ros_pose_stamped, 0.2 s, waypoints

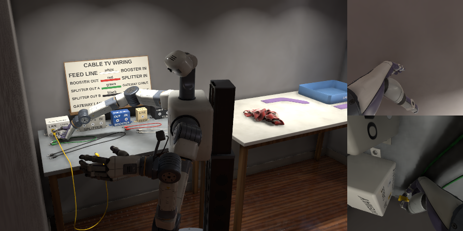R 807 -458 40, 100 -7 -3, -3 8 -100, 0, tips 15 37 124, 16 60 125, 7 45 62, -10 43 55, -22 42 51. L 370 502 386, 75 -66 1, -66 -75 -9, 96, tips 15 12 123, 21 -106 124, 4 -106 125, -13 -107 122, -28 -104 102. Base. Camera 197 1399 849, -6 -93 -36, -100 6 0
right_pose: {position: {x: 0.8074, y: -0.4585, z: 0.0401}, orientation: {x: -0.468, y: 0.545, z: -0.489, w: 0.495}}
right_gripper: {position: 0.0004}
right_thumb: {thumb_x: 0.0147, thumb_y: 0.0370, thumb_z: 0.1242}
right_index: {index_x: 0.0157, index_y: 0.0601, index_z: 0.1255}
right_middle: {middle_x: 0.0066, middle_y: 0.0447, middle_z: 0.0621}
right_ring: {ring_x: -0.0099, ring_y: 0.0430, ring_z: 0.0555}
right_little: {little_x: -0.0219, little_y: 0.0418, little_z: 0.0505}
left_pose: {position: {x: 0.3700, y: 0.5016, z: 0.3855}, orientation: {x: 0.645, y: -0.280, z: 0.676, w: 0.220}}
left_gripper: {position: 0.0960}
left_thumb: {thumb_x: 0.0150, thumb_y: 0.0120, thumb_z: 0.1231}
left_index: {index_x: 0.0211, index_y: -0.1056, index_z: 0.1242}
left_middle: {middle_x: 0.0040, middle_y: -0.1062, middle_z: 0.1253}
left_ring: {ring_x: -0.0126, ring_y: -0.1069, ring_z: 0.1215}
left_little: {little_x: -0.0282, little_y: -0.1044, little_z: 0.1022}
base: {forward: 0.0000, left: 0.0000, turn_left: 0.000}

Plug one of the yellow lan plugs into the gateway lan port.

right_pose: {position: {x: 0.8102, y: -0.4650, z: 0.0412}, orientation: {x: -0.464, y: 0.544, z: -0.485, w: 0.503}}
right_gripper: {position: 0.0000}
right_thumb: {thumb_x: 0.0167, thumb_y: 0.0500, thumb_z: 0.1202}
right_index: {index_x: 0.0177, index_y: 0.0471, index_z: 0.1215}
right_middle: {middle_x: 0.0066, middle_y: 0.0448, middle_z: 0.0621}
right_ring: {ring_x: -0.0100, ring_y: 0.0432, ring_z: 0.0551}
right_little: {little_x: -0.0215, little_y: 0.0418, little_z: 0.0506}
left_pose: {position: {x: 0.3701, y: 0.5017, z: 0.3854}, orientation: {x: 0.645, y: -0.280, z: 0.676, w: 0.220}}
base: {forward: -0.0001, left: 0.0000, turn_left: 0.000}
